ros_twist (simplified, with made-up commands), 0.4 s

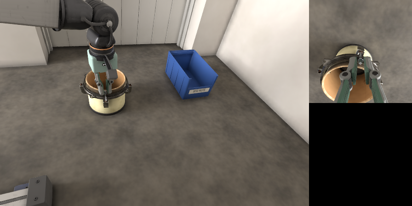R 908 337 153, 0 0 -100, -99 -16 0, 13. Base. Camera 859 -141 555, 32 65 -69, 94 -32 13

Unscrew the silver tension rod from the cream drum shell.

twist: {linear: {x: 0.000, y: 0.000, z: 0.000}, angular: {x: 0.00, y: 0.00, z: -2.15}}
gripper: {position: 0.013}
cmd_vel: {linear: {x: 0.000, y: 0.000}, angular: {z: 0.000}}
